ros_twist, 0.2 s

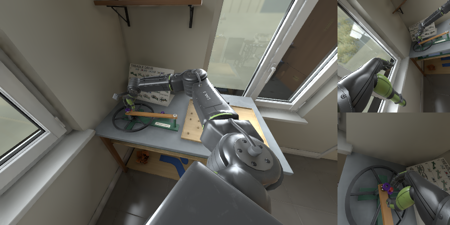R 643 -319 144, 0 -1 -100, 100 -6 0, 40, tips 15 19 124, 24 75 125, 6 73 125, -10 40 66, -21 39 59. L 205 270 500, 24 -11 -97, -86 43 -26, 96, tips 15 12 123, 21 -106 124, 4 -106 125, -13 -107 122, -28 -104 102. Base. Head -48 42. Camera 77 -63 616, 50 -55 -67, -74 -67 0

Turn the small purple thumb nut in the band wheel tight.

right_twist: {linear: {x: 0.101, y: 0.092, z: -0.001}, angular: {x: 0.00, y: 0.02, z: 0.65}}
right_gripper: {position: 0.040}
right_thumb: {thumb_x: 0.000, thumb_y: 0.000, thumb_z: 0.000}
right_index: {index_x: 0.000, index_y: 0.000, index_z: 0.000}
right_middle: {middle_x: 0.000, middle_y: 0.014, middle_z: 0.000}
right_ring: {ring_x: 0.000, ring_y: 0.000, ring_z: 0.000}
right_little: {little_x: 0.000, little_y: 0.000, little_z: 0.000}
left_twist: {linear: {x: 0.003, y: -0.002, z: 0.000}, angular: {x: 0.00, y: 0.00, z: 0.00}}
left_gripper: {position: 0.096}
left_thumb: {thumb_x: 0.000, thumb_y: 0.000, thumb_z: 0.000}
left_index: {index_x: 0.000, index_y: 0.000, index_z: 0.000}
left_middle: {middle_x: 0.000, middle_y: 0.000, middle_z: 0.000}
left_ring: {ring_x: 0.000, ring_y: 0.000, ring_z: 0.000}
left_little: {little_x: 0.000, little_y: 0.000, little_z: 0.000}
cmd_vel: {linear: {x: -0.001, y: -0.001}, angular: {z: 0.00}}
head: {pan: 0.00, tilt: 0.00}
